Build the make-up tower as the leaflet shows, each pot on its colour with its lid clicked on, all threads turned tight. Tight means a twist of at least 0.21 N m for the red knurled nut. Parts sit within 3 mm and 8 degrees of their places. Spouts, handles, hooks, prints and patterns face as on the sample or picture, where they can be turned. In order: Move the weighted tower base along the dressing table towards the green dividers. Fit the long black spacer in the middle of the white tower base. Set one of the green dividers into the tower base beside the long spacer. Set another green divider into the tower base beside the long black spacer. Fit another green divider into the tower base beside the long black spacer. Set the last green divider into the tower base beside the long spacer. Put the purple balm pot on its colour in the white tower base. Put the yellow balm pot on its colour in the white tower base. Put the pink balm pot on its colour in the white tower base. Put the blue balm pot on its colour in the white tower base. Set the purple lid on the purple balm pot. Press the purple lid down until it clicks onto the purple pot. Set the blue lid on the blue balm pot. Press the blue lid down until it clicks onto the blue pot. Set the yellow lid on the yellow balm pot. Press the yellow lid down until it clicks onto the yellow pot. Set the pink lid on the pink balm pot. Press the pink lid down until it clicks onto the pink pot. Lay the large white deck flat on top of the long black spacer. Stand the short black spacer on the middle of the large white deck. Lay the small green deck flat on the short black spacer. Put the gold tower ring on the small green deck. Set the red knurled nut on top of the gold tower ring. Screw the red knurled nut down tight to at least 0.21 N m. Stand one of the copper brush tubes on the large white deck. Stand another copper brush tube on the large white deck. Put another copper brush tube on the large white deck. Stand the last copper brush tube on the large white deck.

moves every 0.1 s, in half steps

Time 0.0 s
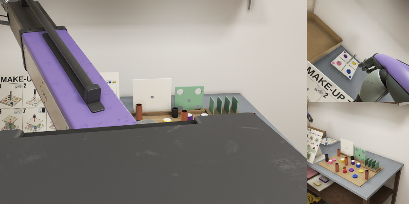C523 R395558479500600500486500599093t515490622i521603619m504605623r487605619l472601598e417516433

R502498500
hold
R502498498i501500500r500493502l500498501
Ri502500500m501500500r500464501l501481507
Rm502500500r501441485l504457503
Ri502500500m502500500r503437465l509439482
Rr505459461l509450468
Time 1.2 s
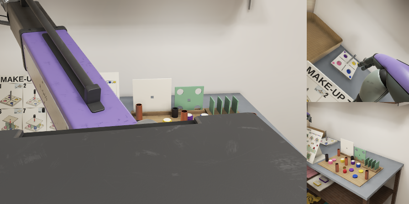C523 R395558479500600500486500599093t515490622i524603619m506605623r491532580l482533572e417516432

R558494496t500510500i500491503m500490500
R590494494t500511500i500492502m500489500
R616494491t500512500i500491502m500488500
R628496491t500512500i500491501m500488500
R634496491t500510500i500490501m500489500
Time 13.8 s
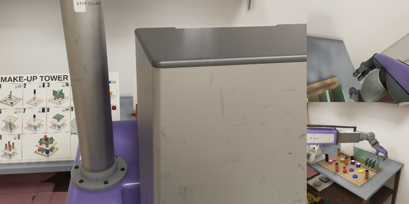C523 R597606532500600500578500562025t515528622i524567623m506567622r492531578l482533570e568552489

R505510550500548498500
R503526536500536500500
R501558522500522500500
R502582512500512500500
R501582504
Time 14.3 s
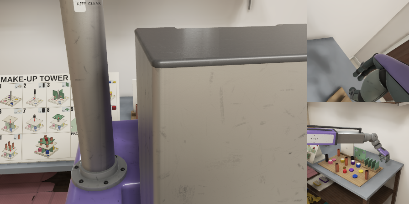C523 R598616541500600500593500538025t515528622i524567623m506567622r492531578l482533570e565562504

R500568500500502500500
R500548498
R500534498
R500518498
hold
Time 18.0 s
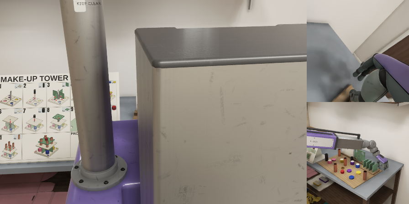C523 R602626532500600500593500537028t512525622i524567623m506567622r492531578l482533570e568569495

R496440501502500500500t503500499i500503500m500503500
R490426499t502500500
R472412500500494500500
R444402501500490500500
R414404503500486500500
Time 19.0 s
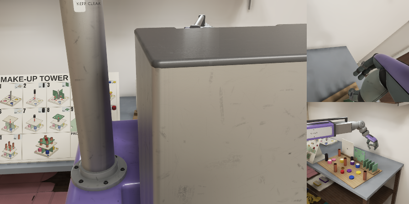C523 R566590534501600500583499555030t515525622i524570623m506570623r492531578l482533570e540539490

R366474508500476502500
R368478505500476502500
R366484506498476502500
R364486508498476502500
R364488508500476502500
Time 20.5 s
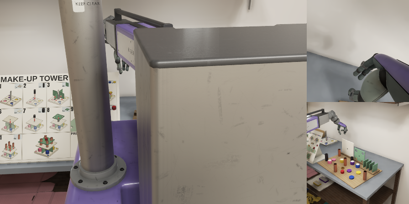C523 R466583540501600500537500593030t515525622i524570623m506570623r492531578l482533570e466534489

R366500508500476502500
R366500506500476502500
R366500506500476502500
R368500507500478502500
R368502507500476502500
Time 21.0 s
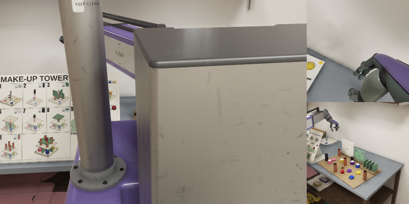C523 R431584542501600500518500598030t515525622i524570623m506570623r492531578l482533570e440534492

R368502507500476502500
R366502508500476502500
R372504507500478500500
R380508506500478502500
R404510505500482502500
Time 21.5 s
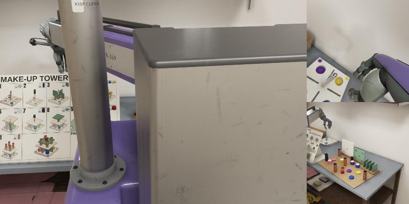C523 R397585544501600500498500600030t515525622i524570623m506570623r492531578l482533570e415535496

R438510502500488502500
R470508500
hold
hold
hold
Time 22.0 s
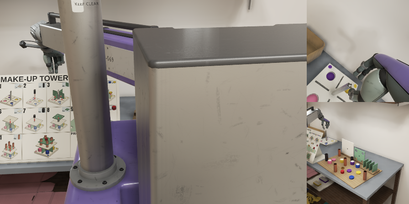C523 R385588544501600500490500600030t515525622i524570623m506570623r492531578l482533570e408537498

hold
hold
R504496499
R506496499
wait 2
R502496498
hold
R502500498t500503500i500499500m500499500l501500501
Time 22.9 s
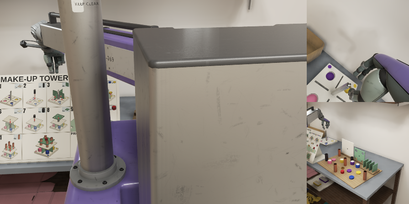C523 R386588544500600500491500600030t515525622i524570623m506570623r492531578l482533570e408537498

R502512500t500502499i499500500m500501500
R502524502t500508498i499497499m500497499r500500499l501499500
R502536502t500501500i500499500m500499500r499500500l500500501
R502542500i500501500m500500501
R502546500t501505499i500498500m500498500r500499498l500500499
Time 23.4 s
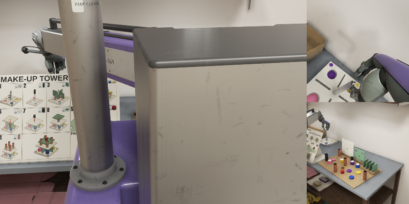C523 R386595545500600500491500600025t515529622i523569623m506568622r491531578l482532570e408543498

R502544500t500500501i500501500m500500501r500500499l501500500
R502534498t500503500i500497500m500496500
R502526498t499502501m500496500
R502512498t500504500m500495500
Rt500504500i500497500m500495500
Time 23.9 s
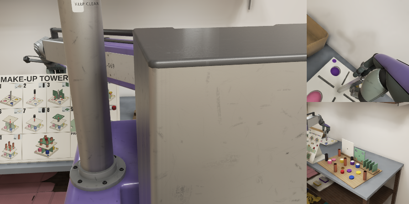C523 R385604545500600500491500600017t515533622i523567623m506564623r491531578l482532570e408551498

Rt500504500i500497500m500495500
Rm500495500
Rt500499500i500497500m500495500
Ri500497500m500495500
Ri500496500m500500499
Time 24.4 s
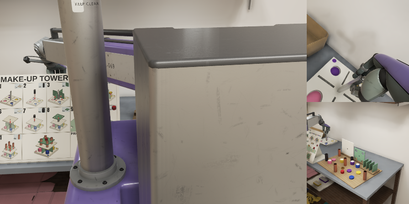C523 R385604545500600500491500600011t515535622i523563623m506559623r491531578l482532570e408551498

hold
Ri500496499m500501499
Ri500496499
Rt500502499i501500500
Rt501515494i499494498m499493497r500499498l501500499
Rt503527487i498488496m499487494r500499496l501499496
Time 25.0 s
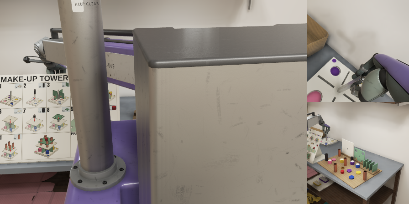C523 R385604545500600500491500600007t515536621i524559622m506557622r491531577l482532569e408551498

Rt504532483i497483494m499484492l502499496
Rt504530484m499488493r500499496l502499496
Ri496481494m499497499r500499496l502500496
R500492500i495480493m499501501r500499496l501499496
R502490502m500502502r500499496l501499496
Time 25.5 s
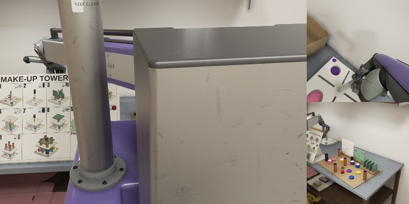C523 R385604545500600500491500600000t515539621i524560622m505548618r491530573l483531563e408551498

R502486502r500499496l501499496
R502480500
R502472500t504531483i497479492m500498500r500499496
R502464500r500499496l500501499
R502462498
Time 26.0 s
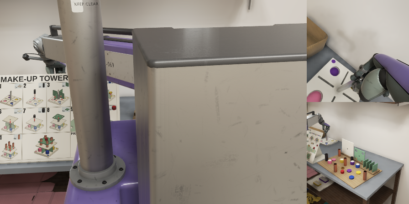C523 R385600545501600500491500600000t515544620i527551620m505553622r492528568l484530558e408548498

R502464500t505533483i492482492m500490497r500500496l500501499
R504472501t505527485i494489495m500482491l500501499
R502486502
Rt504522488m500485492r500501497
Rt503517491i495494497m500489494r500501498l501500501
Rt502512495i496496498m500491496r500501499l501500503
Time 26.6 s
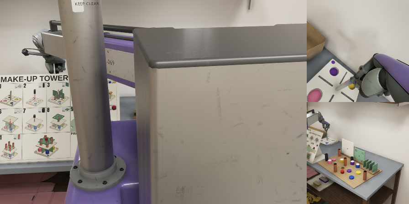C523 R385596545500600500491500600000t516550619i526549619m505550622r492529565l483531556e408544498

Rt501506498i496498499m500494498r500501501l500500504
Rt501501500i498498500m501496499r500501503l500500506
Rr500501504l500500507
R502498500t500499501i499499500m500499499r499501505l500500507
Rr499501505l500501506
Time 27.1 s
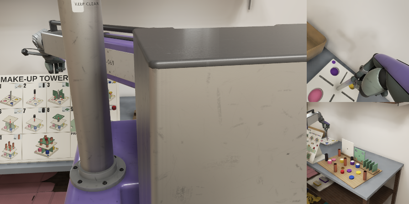C523 R385596545500600500490500600000t515549620i524552620m506551623r492530571l483531563e408544498

Ri499498499l500501505
Rt501501499m500497498r500500502
Rt501502499i498497499
Rt501504498i498495499m500495498r500499499l500500501
Rt500502499i499497499m500496499r500499496l501499496
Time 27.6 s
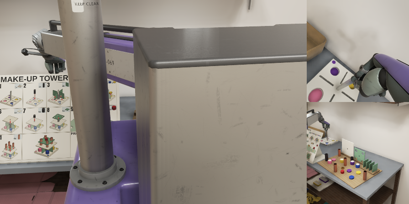C523 R385596545500600500491500600000t515549620i524552620m506551623r491531575l482532567e408544498

Rt500497501i500499500m500499500
R504496497t499496501i500501500r500499496l501500498
R502484498t499496501i500501500m500501500r500500499l500501502
R502472498500500502500m499500500r500500501l500501504
R503464504499500508500t499497501
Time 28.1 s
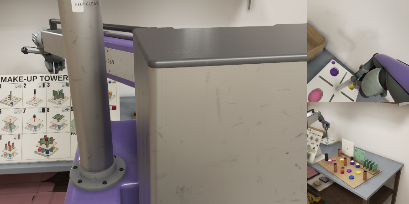C523 R385593545500600500491500600000t515548620i525553620m505552623r492530573l482531565e408542498

R506466511498500516500t500498500i500499500r500500499l501500501
R506474517499500520500r500500497
R507482519498502518500l501500499
R504490512500500512500r500500497
R503494504i500501500l501500499
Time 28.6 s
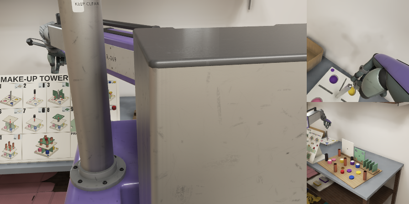C523 R385588548487599499491500600000t515548619i525552620m504551623r492530572l483531564e414538502

R504496497500500502500t500498500
Ri501501500r500500498
hold
Rt500496501i502503500m499501500
Rt499486504i502514503m499497496
Rt498468507i500532503m499491485r500500501l500501502
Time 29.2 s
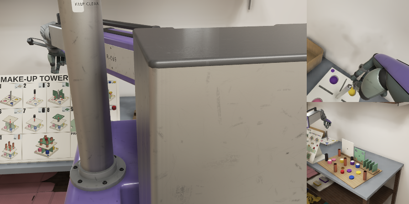C523 R385588548486599499491500600000t515544620i527556621m504551622r492530571l483531563e414538501

Rt496453504i494544499m500488473r499501503
Rt500458500i491538495m500491474l499501504
Rt501471497i492520496m500497480r499501503l499501504
Rt501483497i495510497m501500490r500501503l500501502
Ri497504498m501500494l500501502
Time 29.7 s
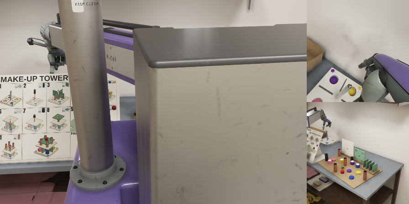C523 R385588548486599499491500600063t514493623i519602620m504539591r491531576l482532567e414538501

Rt501496499i497503499m501499497r500500502l500500502
R502498500t501503499i498497501l500500503
R502502500t501508500i499492502
R502504498t500510500i499490503
R502506498t500511500i499491502
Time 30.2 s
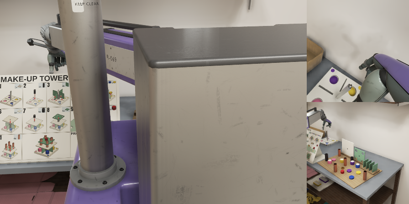C523 R385589548486599499491500600057t515496622i516597620m505538588r491531578l482532570e414539502

R502508498t500512500i499493502m501499499
R502508498t500512500i499493501
R502508498t500511500i499492501
R502508498t500508500i500491501
R502508500t500506500i500491501
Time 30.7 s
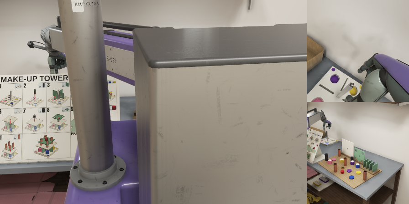C523 R385591548486599499491500600034t515512622i515586622m506537587r491531578l482532570e414541501

R502508500t500504500i500490501
R504510497t500504500i500490500
R504510497t500505500i500490500
R502508498t500506500i500494500
R502506500t500507500i500494500
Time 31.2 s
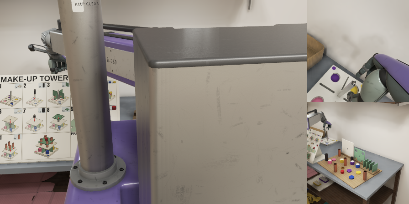C523 R385594548486599499491500600020t515519622i515572623m506537587r491531578l482532570e414544502

R502506498t500507500i500494500
R502508498t500507500
R502508498t500504500i500497500
R502508500t500504500
R502508500t500503499i500496499r500500499
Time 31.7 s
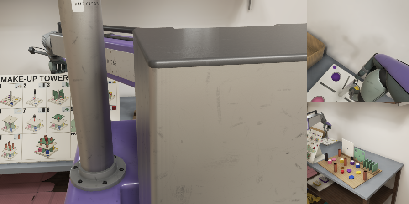C523 R385597548486599499491500600009t515527622i515566623m506537587r491531578l482532570e414546502

R502510498t500507498i501491499m500499497r500499497l501500499
R504510497t500502500i500501500m500499500r500500499l500500501
R504508497t500504499i500499500m500499500l501500500
R502506500t500498501i499505501m500500502r500500501l500500502
R502504500
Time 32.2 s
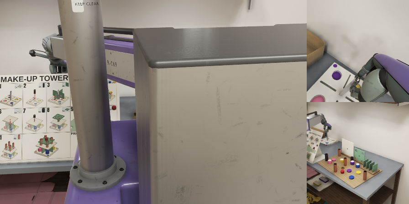C523 R385600548486599499491500600002t515532621i516563622m506536586r491531578l482532570e414549502

R502502498t500498501
Ri500501500
Rr500500499
hold
hold
Rt500502500i500502500
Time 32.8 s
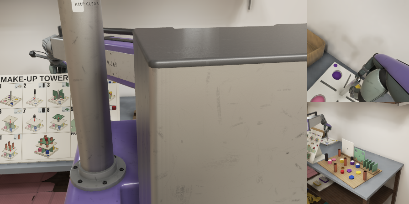C523 R385601548486599499491500600006t515530622i515565622m506536587r491531579l482532571e414549502

Rt500506500i500499500
Ri500499500
Rt500505500i500499500
Rt500504500i500498500
Rt500499500i500498500
hold
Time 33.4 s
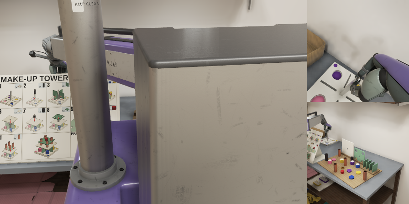C523 R385601548486599499491500600000t515535623i516564622m506536587r491531579l482532571e414549501

Ri501496499
Ri501495499
Ri500497499
Ri499503501
Rt501513495i500497499m500500498r500499498l501500499
Rt503525489i503483495m500498496r500499496l501500497
Rt505533482i506471488m500498496l502499496
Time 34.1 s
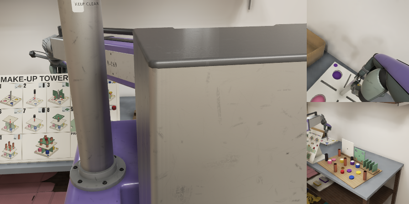C523 R385601548486599499491500600000t515538621i516559622m506535585r491531577l482532569e414549501

Ri505473489m500498496r500499496l502499496
Rt505533483i506471488m500498496r500499496l502500496
Rm500498496r500499496l502500496
Rm500499496r500499496l501499496
Rt505533482m500499496r500499496l501499496
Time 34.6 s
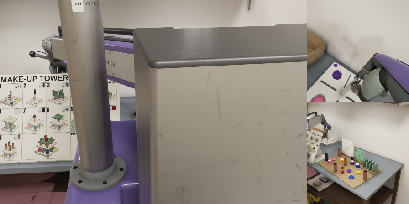C523 R385601548486599499491500600000t515538622i516558622m506533580r492529572l484530562e414549501

Rm500499496r500499496l500499496
Rm500499496r500499496
Rm501499496r500499496l500501498
Rm501499496r500500496
Rm500499496r500500496l500501499
R502496500
R502492500m500500497r500500497
R502488500
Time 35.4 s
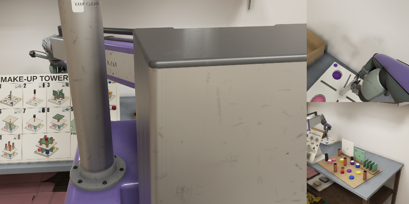C523 R385601548486599498491500600000t515538622i516558622m507532572r492528566l483531557e414549501

R502482500
R502478500i505472488m500501498r500501497
R502474500
R502472500
R504476497
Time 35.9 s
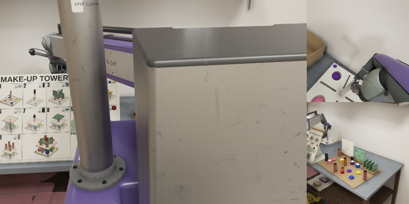C523 R385598548486599499491500600000t515538622i517558622m507533570r492529564l483531557e414547501

R504474499
hold
hold
hold
hold
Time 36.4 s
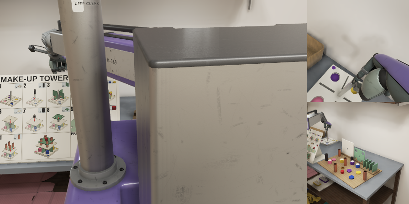C523 R386595549486599499491500600000t514544620i517555621m507533570r492529564l483531557e414544502

R498506498t505522489i503479491r500500499
R498504498t501508497i501493498l501500500
R499502496t499500500i500501500r499500500l500500499
R499500496t499499500r499500500l500500501
Rt500498500i500501500r500500499l500500501
R502498498t501498500r501500500l500500501
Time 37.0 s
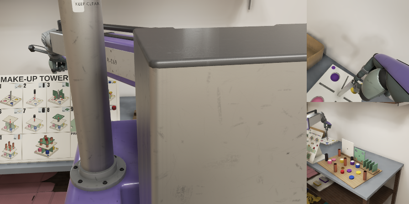C523 R385595548486599499491500600000t512543620i517558621m507533570r492529564l482531556e414544502

Rt501496500i499502500
Rt502491501i499506501m500500505r500500503l500500502
Rt503485501i498510501m500501510r499500503l500500508
Rt502487501m500500509r499501509l500500506
Rt501492501i499505501m499502509l500501509
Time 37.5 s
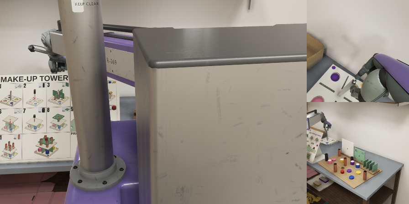C523 R385595548486599499491500600005t515529621i516566622m507533578r492529569l482531562e414544502

R502496498502494500500t500498501m499503505l500501504
R502498498506484499500m499503505r500501503
R502498498514468496500m500501503r500501503l500501502
R502498498520450495500m500501502
R501498496523438493500m500500502r499501503l500501505
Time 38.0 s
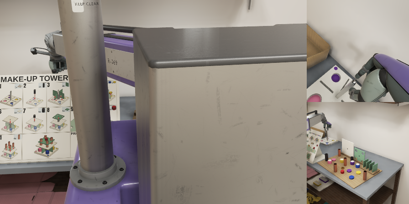C523 R385595548488599504470493595010t515527622i515568623m506536585r492531576l482532567e418546501

R501498496525432491500m500501502
R501500496525430489500l500500502
R503500496524432487500l500500501
R501498496524432485500
R501498496524432483500
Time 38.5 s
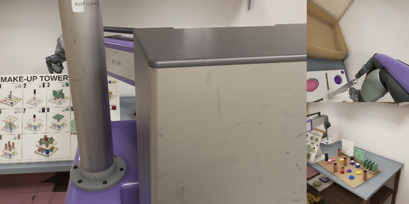C523 R385595548493598520421482558010t515527622i515568623m506537587r491531578l482532570e427549504

R501498496522432481500
R501498496521432479500
R502498498519434477500t500501500i500498500
R502500498519440475500t501506498i501493499m500499499r500500498l501500500
R501508496514452480500t500502500i500498500m500499500r500500499l501500501
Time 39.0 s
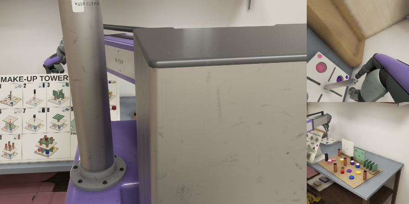C523 R385596548496594534400494503008t515529622i515566623m506537586r491531578l482532570e429547512

R501518496508472487500t500503499i500497499
R502520498t500506499i500494499m500499498r500499498l501500499
R502510500t501512496i502488497m500498496r500499496l501499496
R502500500500500500500t502515495i503484496m500498496l502499496
Rt501509497i502487497m500498496r500499496l502499496
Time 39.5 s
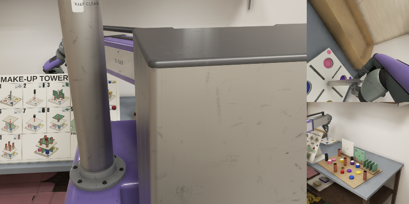C523 R385599548497593537400500490000t516538619i516561622m506534583r491531576l482531567e427549514

Rt500499500i500497499m501498496r500499496l502500496
Rt500501500i500494499m501499496r500499496l501499496
Rt501510496i502484495m500499496r500499496l501500497
Rt503520490i505474490m500499496r500499496l500500497
Rm500499496r500499496
R506498499t503523489i506471488m500499496r500499496l500500498
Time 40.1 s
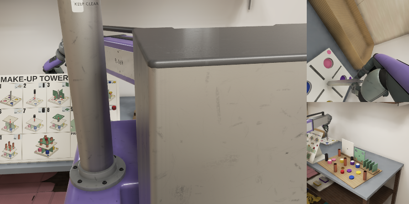C523 R385599548497593537400500490000t516539619i516560622m507532576r491529569l483531560e427549514

R510496499m500500496r500499496l500500498
R514496500t503522490r500500496l500500498
R522498501m500500497r500500496
R531498502
R537498505t503518491m500501498r500500497
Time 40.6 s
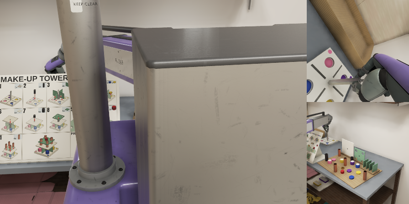C523 R387599548496593537401500490000t515542619i516563622m507532571r492528566l483530557e429549514

R539498507
R539498507
R539500507
R535504505
R527506505t503518490i506467487m500500499r500501498l501501500
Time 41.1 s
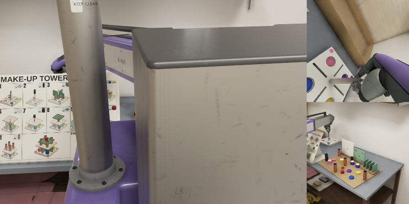C523 R393598549496593537401500490000t516543619i515564622m507533570r492528565l483530557e435549515

R519504504
hold
hold
hold
hold
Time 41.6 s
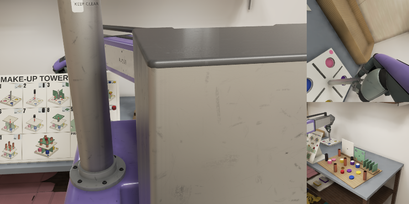C523 R395599550496593537400500490000t516543619i516563622m507533570r492529564l483531556e437549515

R512496500
R518496502
R533496504
R545496506
R560496508
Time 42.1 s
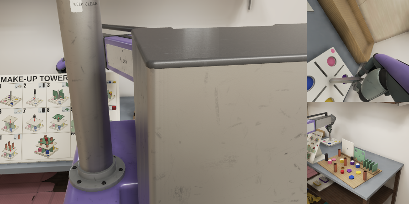C523 R400598550496593537401499490000t516545618i515566623m507533570r492529564l483531556e440549515

R568502509t502515492
R572506511t502516492
R568500509
R568496507
R572502511500500498500
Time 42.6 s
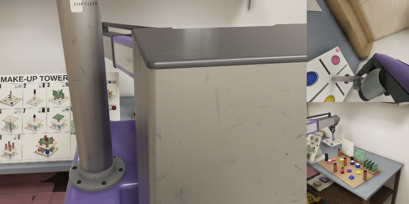C523 R414598552495593538401499490000t516548617i515570623m507533570r492529564l483531556e452548516

R574508512
R574512512
R572506513500500498500
R572502513t502513492
R572500513
